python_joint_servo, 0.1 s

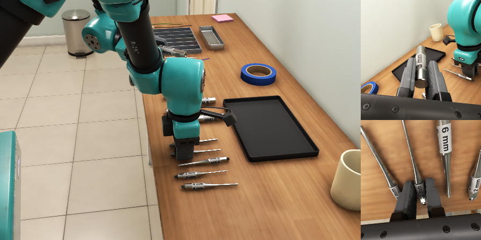R joints -24 43 120 -38 31 70, 534 -42 14, 0 0 -100, -19 -98 0, 18. L joints 13 27 124 108 63 165, 539 150 189, 64 -77 0, -67 -55 -50, 18. Camera 303 -650 545, 28 78 -56, 94 -34 1
right.servo_j([-0.427, 0.753, 2.093, -0.656, 0.536, 1.223])
right.gripper.move(0.018)
left.servo_j([0.226, 0.478, 2.169, 1.891, 1.101, 2.872])
left.gripper.move(0.018)

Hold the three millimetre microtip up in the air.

right.servo_j([-0.424, 0.756, 2.097, -0.668, 0.527, 1.233])
left.servo_j([0.226, 0.479, 2.169, 1.891, 1.102, 2.872])
left.gripper.move(0.010)
